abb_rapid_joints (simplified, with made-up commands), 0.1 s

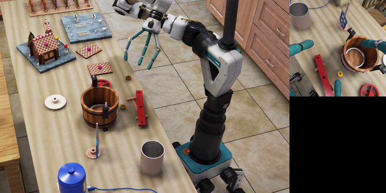R joints 109 54 -50 127 -82 97 -31, 442 -102 313, 55 33 -77, 33 -93 -16, 109, tips 0 -61 200, 52 30 200, -52 30 200. Torso joints 247. Base. Camera 1202 1118 1435, -41 -61 -68, -86 50 6
MoveAbsJ [108.9,54.3,-49.9,127.0,-82.5,96.5,-30.7], v10, fine, tool0;
g_MoveTo 108.6;
Set_thumb [0.0,-61.2,199.8];
Set_index [52.4,30.0,200.0];
Set_middle [-52.4,30.4,200.0];
Set_torso [247.5];
Set_base [0.0,0.0,0.0];

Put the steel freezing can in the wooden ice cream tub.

MoveAbsJ [110.8,41.6,-56.8,121.7,-87.0,98.8,-25.7], v600, fine, tool0;
g_MoveTo 108.2;
Set_thumb [0.0,-60.4,198.9];
Set_index [53.0,30.1,200.0];
Set_middle [-53.0,31.0,200.0];
Set_base [0.0,-0.1,0.0];
